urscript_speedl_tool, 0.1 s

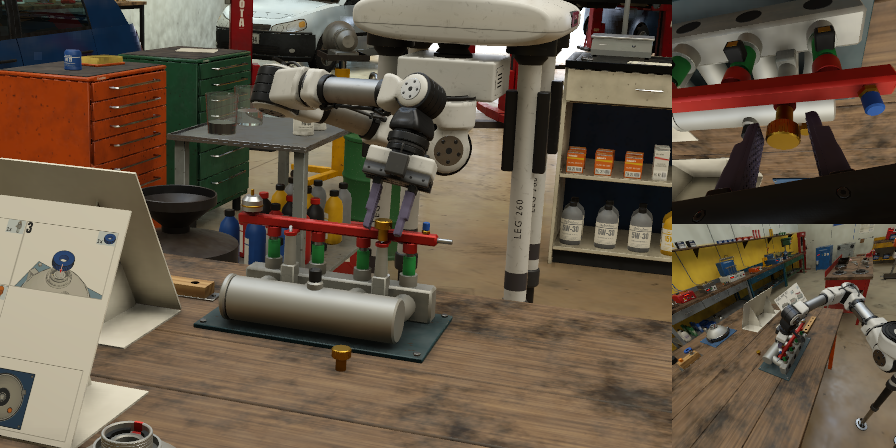R 93 405 1608, -25 90 -37, 94 15 -29, 41. Base. Camera 575, 1 24 97, 100 -4 0

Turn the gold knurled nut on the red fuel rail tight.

speedl(in_tool([-0.013, -0.004, -0.017, -0.49, 0.85, -0.96]), a=5)
rq_move(161)
set_base([0.000, 0.000, 0.00])
